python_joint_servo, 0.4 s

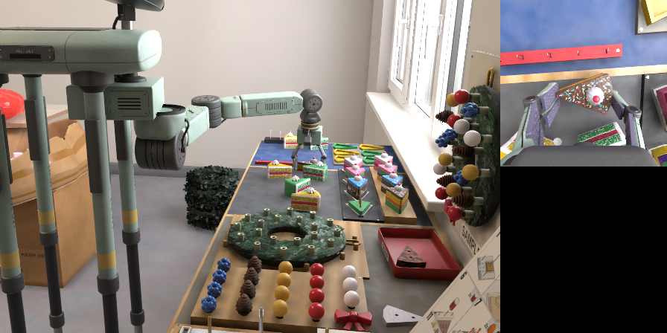R joints -79 95 89 70 95 89 113, 687 477 25, 4 17 -98, 97 -24 0, 83. Torso joints 543. Base. Camera 412 -1306 553, 3 96 -29, 100 -3 1
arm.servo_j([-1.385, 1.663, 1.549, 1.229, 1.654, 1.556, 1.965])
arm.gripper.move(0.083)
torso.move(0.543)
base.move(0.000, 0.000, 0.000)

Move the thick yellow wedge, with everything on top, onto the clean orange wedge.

arm.servo_j([-1.385, 1.662, 1.550, 1.230, 1.654, 1.554, 1.964])
arm.gripper.move(0.098)
